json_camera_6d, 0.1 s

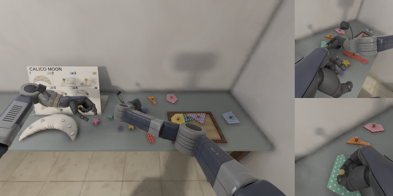R -109 44 781, -40 16 90, 82 -37 43, 2, tips 15 35 124, 16 60 125, 7 44 73, -9 41 64, -21 39 58. L -261 81 556, 62 78 7, -60 53 -60, 17, tips 15 -24 124, 15 -69 125, 6 -44 74, -10 -40 66, -22 -39 59. Base. Head 0 41. Camera 1360, 0 -75 -66
{"right": {"position": [-0.109, 0.044, 0.781], "rotation": [-0.402, -0.915, -0.014, 0.824, -0.369, 0.430], "gripper": 0.002, "thumb": [0.015, 0.035, 0.124], "index": [0.016, 0.060, 0.125], "middle": [0.007, 0.044, 0.073], "ring": [-0.009, 0.041, 0.064], "little": [-0.021, 0.039, 0.058]}, "left": {"position": [-0.261, 0.081, 0.556], "rotation": [0.506, -0.328, -0.798, -0.603, 0.526, -0.599], "gripper": 0.017, "thumb": [0.015, -0.024, 0.124], "index": [0.015, -0.069, 0.125], "middle": [0.006, -0.044, 0.074], "ring": [-0.010, -0.040, 0.066], "little": [-0.022, -0.039, 0.059]}, "base": [0.000, 0.000, 0.000], "head": [0.000, 0.721]}

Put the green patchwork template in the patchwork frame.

{"right": {"position": [-0.083, 0.033, 0.764], "rotation": [-0.428, -0.903, -0.026, 0.799, -0.392, 0.456], "gripper": 0.000, "thumb": [0.015, 0.036, 0.124], "index": [0.015, 0.058, 0.125], "middle": [0.007, 0.044, 0.072], "ring": [-0.009, 0.041, 0.064], "little": [-0.021, 0.039, 0.058]}, "left": {"position": [-0.261, 0.081, 0.556], "rotation": [0.507, -0.328, -0.797, -0.603, 0.526, -0.600], "gripper": 0.017, "thumb": [0.015, -0.024, 0.124], "index": [0.015, -0.069, 0.125], "middle": [0.006, -0.044, 0.074], "ring": [-0.010, -0.040, 0.066], "little": [-0.021, -0.039, 0.059]}, "base": [0.000, 0.000, 0.000], "head": [-0.002, 0.720]}
